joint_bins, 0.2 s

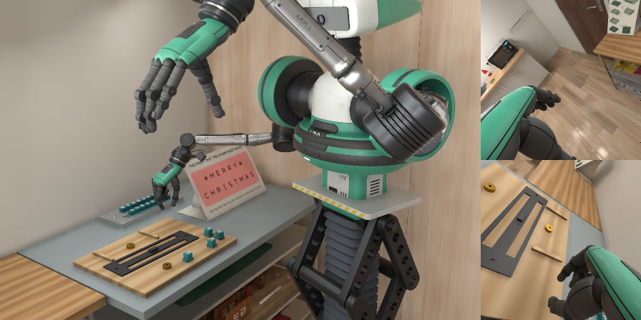R joints -40 35 50 98 77 -62 -47, 242 -579 91, 0 -1 -100, 99 12 0, 14, tips 15 26 124, 15 68 125, 6 43 74, -9 40 65, -21 39 60. L joints 98 38 -50 75 62 -103 26, 562 248 575, 0 0 -100, -100 0 0, 96, tips 15 12 123, 21 -106 124, 4 -106 125, -13 -107 122, -28 -104 102. Torso joints 423. Base. Camera 875 902 728, -51 -81 -29, -84 54 -3

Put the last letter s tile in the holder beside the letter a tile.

121 128 128 134 147 110 89 38 128 128 128 128 128 128 128 128 128 128 128 128 128 128 128 128 128 128 128 128 128 128 255 128 128 128 128 128 128 128 128 128 128 128 128 128 128 128 128 128 128 128
